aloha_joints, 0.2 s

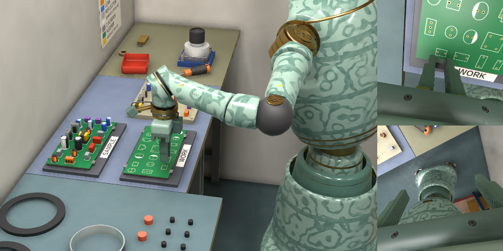R joints 145 36 -89 113 -94 123 -142, 401 -129 300, 0 0 -100, 0 -100 0, 110. L joints 134 105 -117 114 121 -114 60, 368 527 46, 0 1 -100, 21 -98 -1, 16. Torso joints 178. Base. Camera -228 1787 953, 33 -80 -51, -92 -39 1
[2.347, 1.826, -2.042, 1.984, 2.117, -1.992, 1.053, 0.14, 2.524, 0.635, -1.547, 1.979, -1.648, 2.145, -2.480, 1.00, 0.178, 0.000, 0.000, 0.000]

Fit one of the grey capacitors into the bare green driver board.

[2.346, 1.822, -2.056, 1.981, 2.101, -1.971, 1.043, 0.00, 2.524, 0.635, -1.547, 1.978, -1.648, 2.144, -2.480, 1.00, 0.178, 0.000, 0.000, 0.000]
